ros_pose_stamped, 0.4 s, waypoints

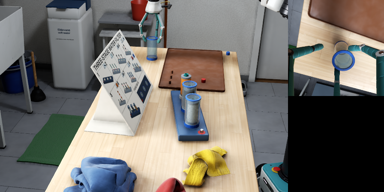R 608 -575 924, 0 0 -100, 49 87 0, 71, tips 0 -44 199, 34 24 199, -34 23 199. Base. Camera 1021 1438 1642, -16 -88 -46, -98 18 0
pose: {position: {x: 0.6083, y: -0.5750, z: 0.9236}, orientation: {x: -0.254, y: -0.967, z: 0.001, w: 0.002}}
gripper: {position: 0.0710}
thumb: {thumb_x: 0.0000, thumb_y: -0.0439, thumb_z: 0.1994}
index: {index_x: 0.0336, index_y: 0.0236, index_z: 0.1988}
middle: {middle_x: -0.0335, middle_y: 0.0230, middle_z: 0.1989}
base: {forward: 0.0000, left: 0.0000, turn_left: 0.000}

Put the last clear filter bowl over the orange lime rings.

pose: {position: {x: 0.6197, y: -0.5512, z: 0.9253}, orientation: {x: -0.254, y: -0.967, z: 0.000, w: 0.003}}
gripper: {position: 0.0748}
thumb: {thumb_x: 0.0000, thumb_y: -0.0441, thumb_z: 0.2000}
index: {index_x: 0.0375, index_y: 0.0222, index_z: 0.1998}
middle: {middle_x: -0.0383, middle_y: 0.0224, middle_z: 0.1999}
base: {forward: 0.0000, left: -0.0001, turn_left: 0.000}
